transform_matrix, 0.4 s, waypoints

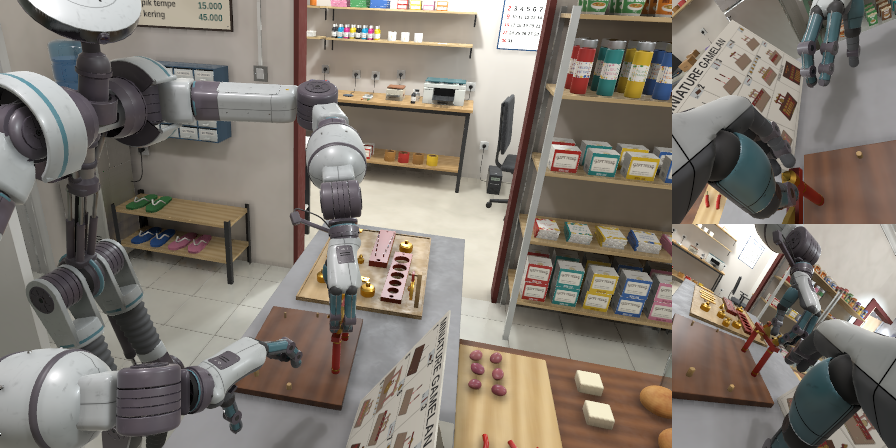R 620 -355 995, 22 43 -87, 37 79 49, 119, tips 21 -14 152, 30 130 154, 6 130 154. L 696 -139 1018, -1 0 -100, -47 88 0, 19, tips 21 -38 153, 33 -77 155, 9 -77 154. Base. Camera 909 -969 1620, -24 88 -41, 96 28 4
right matrix: -0.901 0.374 0.218 0.620 0.433 0.790 0.435 -0.355 -0.010 0.486 -0.874 0.995; gripper: 0.119; thumb: 0.021 -0.014 0.152; index: 0.030 0.130 0.154; middle: 0.006 0.130 0.154
left matrix: -0.884 -0.467 -0.006 0.696 -0.467 0.884 -0.001 -0.139 0.006 0.002 -1.000 1.018; gripper: 0.019; thumb: 0.021 -0.038 0.153; index: 0.033 -0.077 0.155; middle: 0.009 -0.077 0.154
base: 0.000 0.000 0.000

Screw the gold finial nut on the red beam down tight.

right matrix: -0.901 0.374 0.217 0.620 0.433 0.790 0.434 -0.355 -0.009 0.485 -0.874 0.994; middle: 0.006 0.130 0.155
left matrix: -0.571 -0.821 -0.005 0.695 -0.821 0.571 -0.002 -0.140 0.004 0.003 -1.000 1.017; gripper: 0.018; index: 0.033 -0.077 0.154
